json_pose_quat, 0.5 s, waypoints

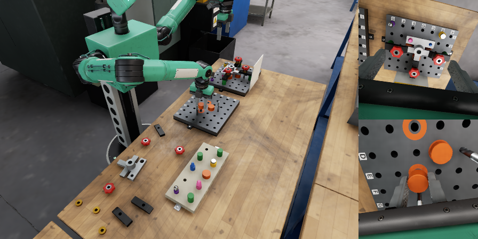R 521 76 66, 0 0 -100, 97 26 0, 33. L 386 453 286, 0 -1 -100, -18 98 0, 110. Base. Camera 1070 -684 824, -50 54 -67, 75 66 -4
{"right": {"position": [0.521, 0.076, 0.066], "rotation": [0.001, -0.610, -0.792, -0.001], "gripper": 0.033}, "left": {"position": [0.386, 0.453, 0.286], "rotation": [0.002, 0.090, -0.996, 0.003], "gripper": 0.110}, "base": [0.000, 0.000, 0.000]}

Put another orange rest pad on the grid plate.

{"right": {"position": [0.521, 0.075, 0.055], "gripper": 0.000}, "left": {"position": [0.387, 0.453, 0.286]}}
